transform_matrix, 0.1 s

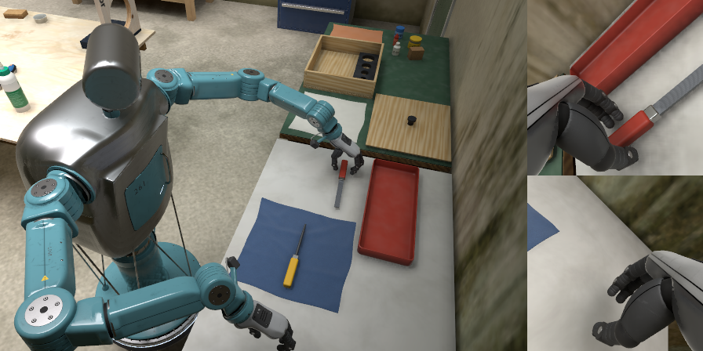R 623 -297 93, 0 0 -100, 100 0 0, 40, tips 15 20 124, 21 74 125, 4 75 125. L 675 357 18, 0 0 -100, -100 -8 0, 40, tips 15 -19 125, 22 -74 126, 4 -74 125. Base. Camera 723 -630 962, -23 66 -72, 95 32 0
right matrix: -0.001 1.000 0.003 0.623 1.000 0.001 0.000 -0.297 0.000 0.003 -1.000 0.093; gripper: 0.040; thumb: 0.015 0.020 0.124; index: 0.021 0.074 0.125; middle: 0.004 0.075 0.125
left matrix: 0.079 -0.997 -0.002 0.675 -0.997 -0.078 -0.002 0.357 0.002 0.003 -1.000 0.018; gripper: 0.040; thumb: 0.015 -0.019 0.125; index: 0.022 -0.074 0.126; middle: 0.004 -0.074 0.125
base: 0.000 0.000 0.000

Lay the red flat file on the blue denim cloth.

right matrix: 0.000 1.000 0.003 0.623 1.000 0.000 0.001 -0.297 0.001 0.003 -1.000 0.093; middle: 0.004 0.074 0.125
left matrix: 0.078 -0.997 0.000 0.675 -0.997 -0.078 -0.003 0.357 0.003 0.001 -1.000 0.011
